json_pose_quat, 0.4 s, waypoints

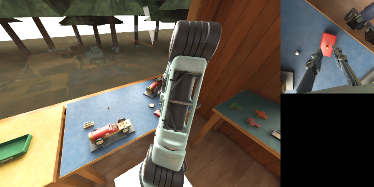R 359 -281 94, 0 1 -100, -77 63 0, 32. Base. Camera -5 97 677, 68 -34 -65, -45 -89 0
{"arm": {"position": [0.359, -0.281, 0.094], "rotation": [0.003, -0.427, 0.904, 0.002], "gripper": 0.032}, "base": [0.000, 0.000, 0.000]}

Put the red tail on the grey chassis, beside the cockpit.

{"arm": {"position": [0.359, -0.280, 0.059], "rotation": [0.005, -0.432, 0.902, -0.001]}}
